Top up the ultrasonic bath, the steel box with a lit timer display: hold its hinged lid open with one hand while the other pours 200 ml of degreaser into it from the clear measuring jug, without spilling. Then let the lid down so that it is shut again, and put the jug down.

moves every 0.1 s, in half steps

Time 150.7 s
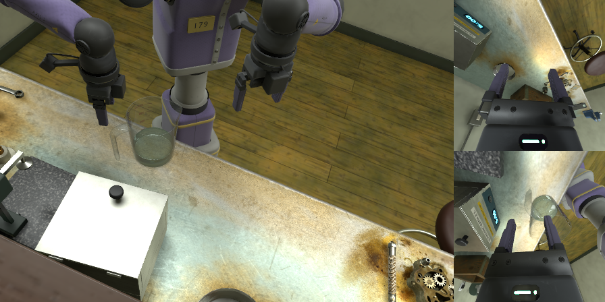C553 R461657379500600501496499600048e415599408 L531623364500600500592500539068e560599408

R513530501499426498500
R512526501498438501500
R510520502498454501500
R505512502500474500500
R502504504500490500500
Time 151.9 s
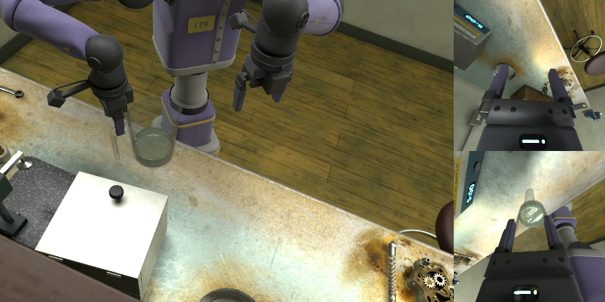C553 R464664379500600500447500585048e415607405 L531623364500600500592500539068e560599408

hold
hold
R502508505
R504520509
R504532509
R503538507
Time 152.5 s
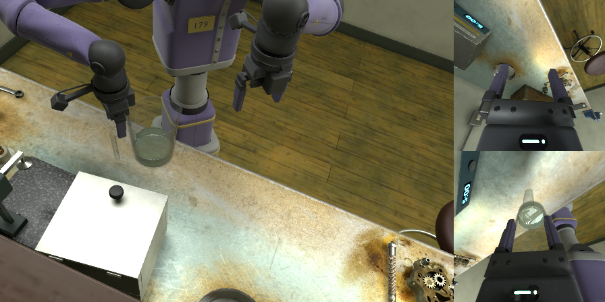C553 R464668380500600501447500585048e415609404 L531623365500600500592500539068e560599408

R502540505
R502538504
R502536504
R500532504
R500524504
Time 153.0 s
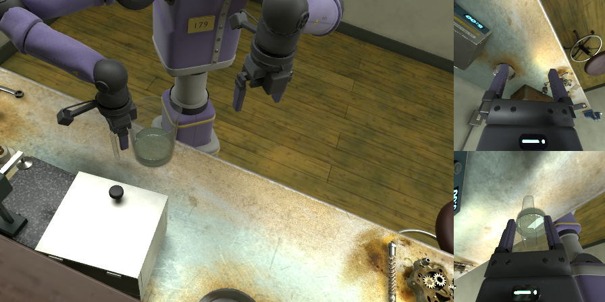C553 R465679380500600501447500585048e416616403 L531623364500600500592500539068e560599408

R502516504
R501508502
hold
hold
hold
R502498504498500501460
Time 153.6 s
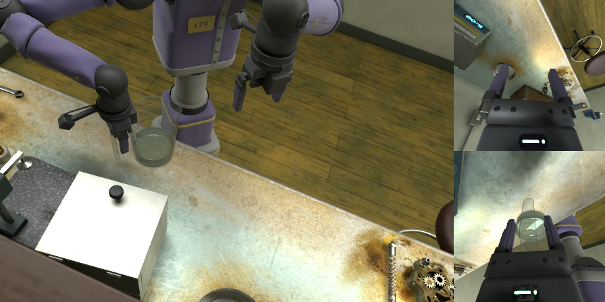C553 R465681380500600500447500585048e416618403 L531623365500600500592500539068e560599408

R502498504498500501460
R500498504500500500460
R500498504500500500460
R502498504500500500470
hold
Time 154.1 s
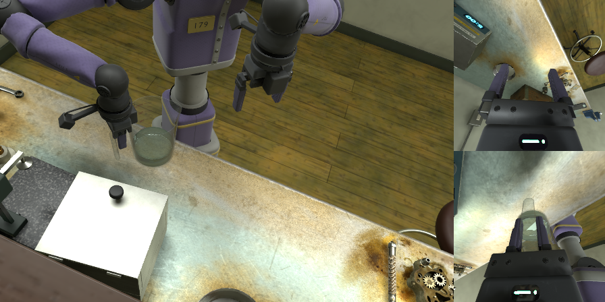C553 R465681380500600500447500585022e416618403 L531623364500600500592500539068e560599408

hold
hold
hold
hold
R500494504 L500514515500492509470e520510504
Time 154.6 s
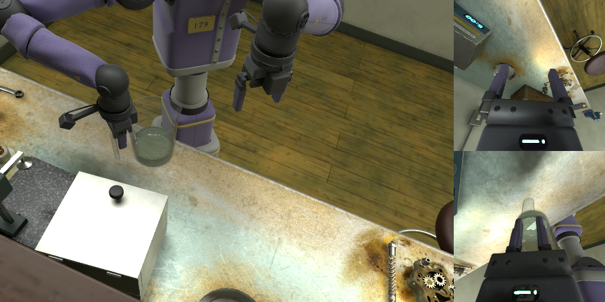C553 R465681380500600500447500585022e416618403 L531623364500600500592500539068e560599408

R502488504500498500500 L501532526500484520500e547522512
R514480498500488500500 L501554541501472532500e572540523
R528478489499474498500 L497570552503460545500
R546484479499456498500 L493576553504454553500
R561490470499442498500 L491574548506450557500
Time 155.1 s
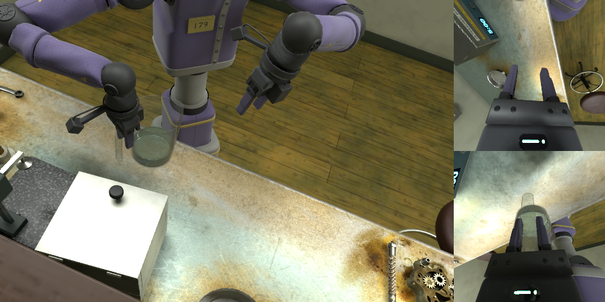C553 R469678378500600500435500576022e419626400 L531636373473596497576523561038e580614416

R573496467499434498500 L490568537504450557500
R578498469497430499500 L491560528504450557500
R582498472497430499500e578530449 L495554518504448557500
R582498474499430498500e574508449 L498548510504448557500
R581498475499430498500e571494453 L503544501504450557500
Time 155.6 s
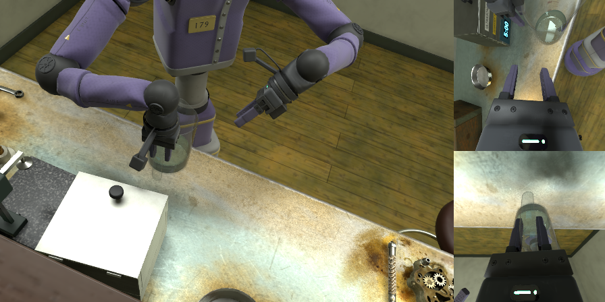C553 R489677369499600501402499521022e440639387 L528654380433570477519547586038e592636438

R580498477498430496500e571492459 L508540494503450556500
R579498480498430496500 L515538489503450556500
R578496482499430498500 L519538485501450556500
R577494485501430497500 L525540482501450556500
R576496488501430497500 L529542482503450556500
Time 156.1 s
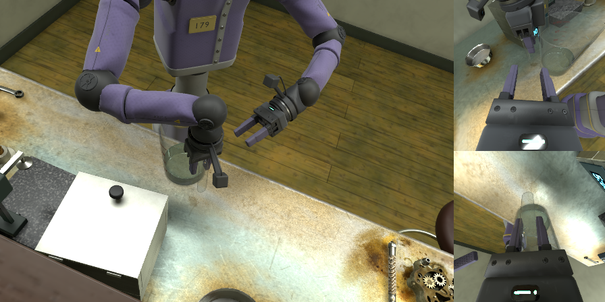C553 R513677362499600500414499449022e460638378 L533666376425527440449534579038e589650458

R570498490499434498500 L535546480502450554500
R563500494499440498500 L534550478503452551500
R546506495501454497500 L519554478504460542500
R527512497501470497500 L500556476501472530500
R511514500499486498500 L482548475498484516500
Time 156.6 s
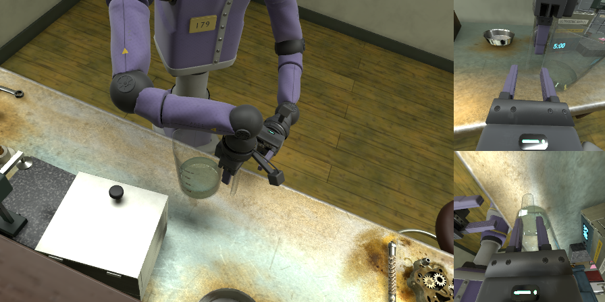C553 R528679360499600501449500414022e475635377 L540681370448501415415502552038e567667466

R500512500 L471538480
R496510502 L477522488
R497506503 L487508495
hold
hold
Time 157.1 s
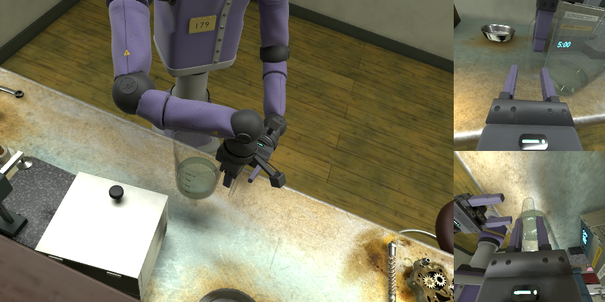C553 R528681360500600500450500413022e475636377 L536687367450500413413500550038e559670462

L499498503
hold
hold
hold
hold
